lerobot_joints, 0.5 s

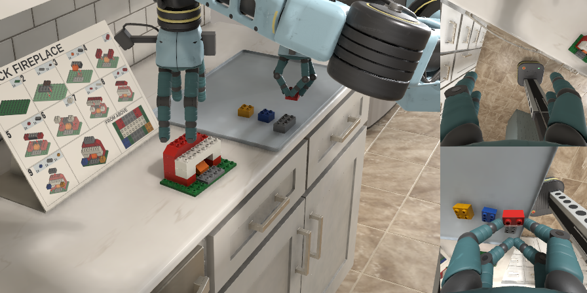R joints 18 111 -63 121 -67 36 11, 280 -403 1001, 8 29 -95, -97 24 0, 26, tips 19 -21 130, 19 21 131, -19 5 130, -19 -6 131. L joints 124 61 -108 102 108 -99 130, 452 289 1274, 0 0 -100, 0 -100 0, 112, tips 19 66 131, 19 -66 131, -19 -66 131, -19 66 131. Torso joints 872. Base. Camera 315 1206 1726, 8 -87 -48, -100 -8 -1
{"right_j1.pos": 18.1, "right_j2.pos": 111.3, "right_j3.pos": -63.4, "right_j4.pos": 120.9, "right_j5.pos": -67.3, "right_j6.pos": 35.8, "right_j7.pos": 10.7, "right_grip.pos": 24, "right_thumb_x.pos": 19.0, "right_thumb_y.pos": -21.4, "right_thumb_z.pos": 130.3, "right_index_x.pos": 18.6, "right_index_y.pos": 21.1, "right_index_z.pos": 130.6, "right_middle_x.pos": -18.6, "right_middle_y.pos": 5.2, "right_middle_z.pos": 130.4, "right_ring_x.pos": -18.6, "right_ring_y.pos": -5.5, "right_ring_z.pos": 130.5, "left_j1.pos": 124.1, "left_j2.pos": 61.0, "left_j3.pos": -107.9, "left_j4.pos": 102.4, "left_j5.pos": 108.4, "left_j6.pos": -98.6, "left_j7.pos": 130.3, "left_grip.pos": 100, "left_thumb_x.pos": 18.6, "left_thumb_y.pos": 66.1, "left_thumb_z.pos": 131.0, "left_index_x.pos": 18.6, "left_index_y.pos": -66.1, "left_index_z.pos": 131.0, "left_middle_x.pos": -18.6, "left_middle_y.pos": -66.1, "left_middle_z.pos": 131.0, "left_ring_x.pos": -18.6, "left_ring_y.pos": 66.1, "left_ring_z.pos": 131.0, "t1.pos": 872.3, "forward.pos": 0.0, "left.pos": 0.0, "turn_left.pos": 0.0}

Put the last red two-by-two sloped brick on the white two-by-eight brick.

{"right_j1.pos": 22.6, "right_j2.pos": 86.3, "right_j3.pos": -38.5, "right_j4.pos": 114.9, "right_j5.pos": -82.1, "right_j6.pos": 79.7, "right_j7.pos": -9.9, "right_grip.pos": 10, "right_thumb_x.pos": 19.0, "right_thumb_y.pos": -11.4, "right_thumb_z.pos": 127.4, "right_index_x.pos": 18.6, "right_index_y.pos": 5.0, "right_index_z.pos": 124.8, "right_middle_x.pos": -18.6, "right_middle_y.pos": -11.7, "right_middle_z.pos": 121.6, "right_ring_x.pos": -18.6, "right_ring_y.pos": 11.5, "right_ring_z.pos": 121.7, "left_j1.pos": 124.1, "left_j2.pos": 61.1, "left_j3.pos": -107.9, "left_j4.pos": 102.5, "left_j5.pos": 108.4, "left_j6.pos": -98.6, "left_j7.pos": 130.3, "left_grip.pos": 100, "left_thumb_x.pos": 18.6, "left_thumb_y.pos": 66.1, "left_thumb_z.pos": 131.0, "left_index_x.pos": 18.6, "left_index_y.pos": -66.1, "left_index_z.pos": 131.0, "left_middle_x.pos": -18.6, "left_middle_y.pos": -66.1, "left_middle_z.pos": 131.0, "left_ring_x.pos": -18.6, "left_ring_y.pos": 66.1, "left_ring_z.pos": 131.0, "t1.pos": 872.3, "forward.pos": 0.0, "left.pos": -0.1, "turn_left.pos": 0.0}
